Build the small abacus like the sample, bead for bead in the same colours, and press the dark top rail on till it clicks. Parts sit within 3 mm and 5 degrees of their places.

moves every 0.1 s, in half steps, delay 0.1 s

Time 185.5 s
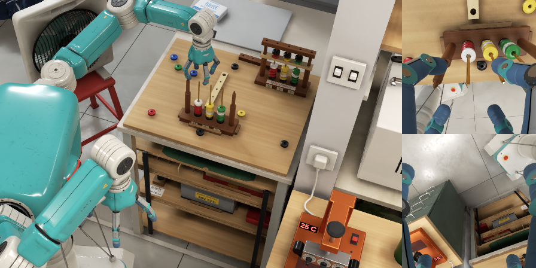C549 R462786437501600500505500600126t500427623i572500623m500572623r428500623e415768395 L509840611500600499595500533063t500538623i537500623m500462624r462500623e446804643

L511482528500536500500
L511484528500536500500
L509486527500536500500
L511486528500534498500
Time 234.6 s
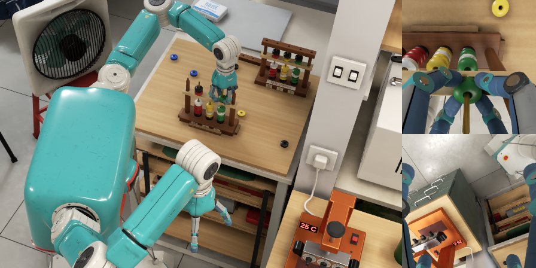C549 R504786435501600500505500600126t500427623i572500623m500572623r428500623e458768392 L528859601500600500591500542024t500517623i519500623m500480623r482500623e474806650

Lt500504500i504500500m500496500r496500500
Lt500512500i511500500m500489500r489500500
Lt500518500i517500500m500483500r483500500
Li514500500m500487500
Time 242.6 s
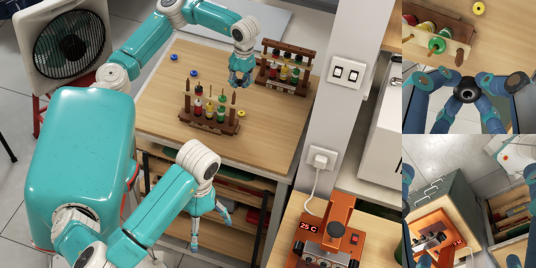C549 R505786435501600500505500600126t500427623i572500623m500572623r428500623e458768392 L539836596500600500575500566022t500517623i519500623m500481623r484500623e485801642

L456500516500532500500
L464504514500526502500
L472506511500520502500
R498498500 L481504508498514500500
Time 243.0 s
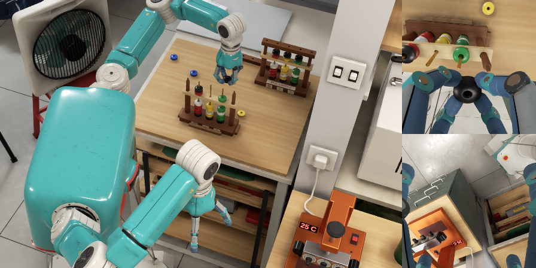C549 R504786435501600500505500600126t500427623i572500623m500572623r428500623e458768392 L530836600500600500588500547022t500517623i519500623m500481623r484500623e477801647

L489500505
L496498501500502500500
hold
hold
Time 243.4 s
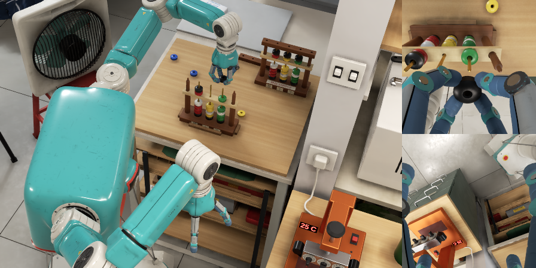C549 R504786435501600500505500600126t500427623i572500623m500572623r428500623e458768392 L527837601500600499591500541022t500517623i519500623m500481623r484500623e474801648

L500520500
L500538498
L500536498
L500524500
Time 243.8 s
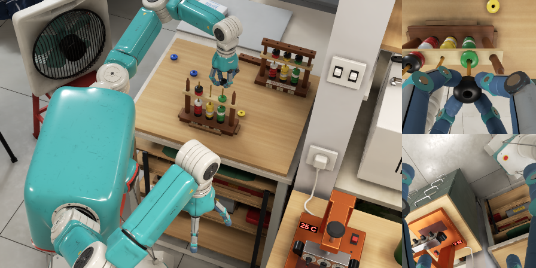C549 R504786435501600500505500600126t500427623i572500623m500572623r428500623e458768392 L528842601500600500591500541022t500517623i519500623m500481623r484500623e474802649

L500518500
L498518500m501507497
L498526500
L498534500
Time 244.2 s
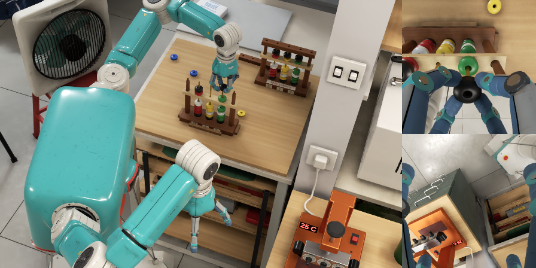C549 R504786435501600500505500600126t500427623i572500623m500572623r428500623e458768392 L528847601500600500591500541022t500517623i519500623m500481623r484500623e474803649

L498538500
L500534500
L498520500
hold
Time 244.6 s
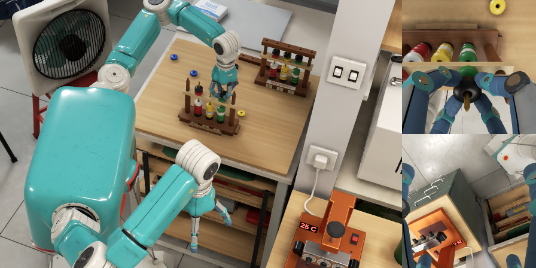C549 R504786435501600500505500600126t500427623i572500623m500572623r428500623e458768392 L528855601500600500591500541023t500517623i519500623m500481623r484500623e474805650

hold
hold
L500498500t500497499i496500499m501504499r504500499
Lt500501500i499500500m500501500r501500500
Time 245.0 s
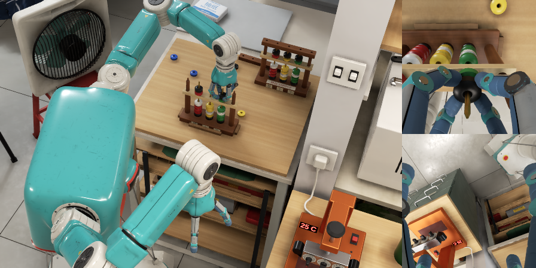C549 R504786435501600500505500600126t500427623i572500623m500572623r428500623e458768392 L528856601500600500591500541023t500517623i519500623m500481623r484500623e474806650

Lt500502500i502500500m500498500r499500500
Lt500503500i503500500m500497500r497500500
Lt500504499i504500499m500496499r496500499
Lt500508500i508500500m500492500r490500499
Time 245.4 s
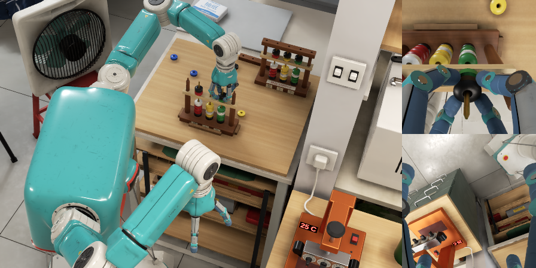C549 R504786435501600500505500600126t500427623i572500623m500572623r428500623e458768392 L528856601500600500591500541026t500519623i521500623m500480623r482500624e474806650

Li505500500m500494500
Li504500500
Lt500502500
hold
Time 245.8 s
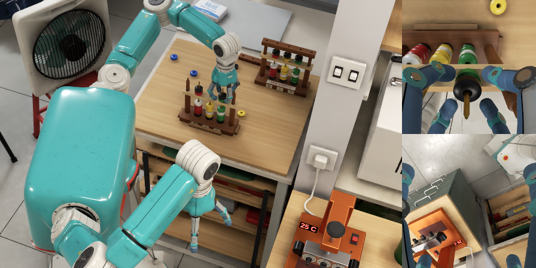C549 R504786435501600500505500600126t500427623i572500623m500572623r428500623e458768392 L528856601500600500591500541040t500527623i527500623m500473623r474500623e474806650

hold
hold
L498490500
L498480500
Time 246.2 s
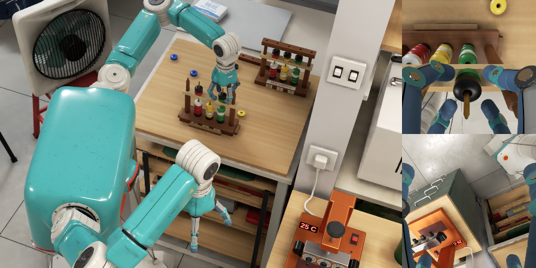C549 R504786435501600500505500600126t500427623i572500623m500572623r428500623e458768392 L528856601500600500591500541041t500527623i528500623m500473623r472500623e474806650

L500464502
L500448500
L507436505500502500500e505478491
L522428517500504500500
